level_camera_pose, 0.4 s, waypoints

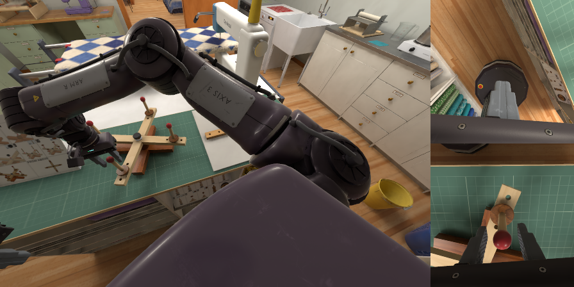R -380 467 257, -1 100 0, -92 -1 -39, 42. L -417 391 -18, 0 100 0, 27 0 96, 0. Base. Head -44 54. Camera 655, 0 81 59, 100 0 0
R405617314499600500408499461042 L396598245500600500527500596000 B500500500 E500500

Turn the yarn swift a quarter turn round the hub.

R405614314500600499408499461042 B500499500 E502500
